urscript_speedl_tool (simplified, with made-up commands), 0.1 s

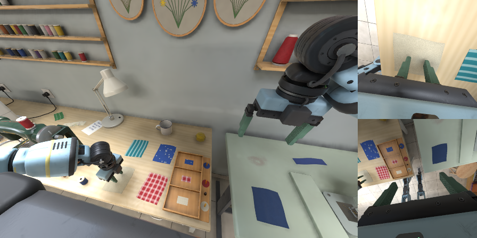R 231 240 214, 0 100 0, 97 0 -23, 110. L -315 622 276, -1 100 1, 26 0 97, 34. Base. Camera 652, 0 65 76, 100 0 0

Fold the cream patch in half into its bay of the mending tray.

right: speedl(in_tool([0.000, 0.000, 0.000, 0.00, 0.00, 0.00]), a=5)
right: rq_move(0)
left: speedl(in_tool([-0.002, 0.015, 0.027, 0.00, 0.00, 0.00]), a=5)
left: rq_move(176)
set_base([0.000, 0.000, 0.00])
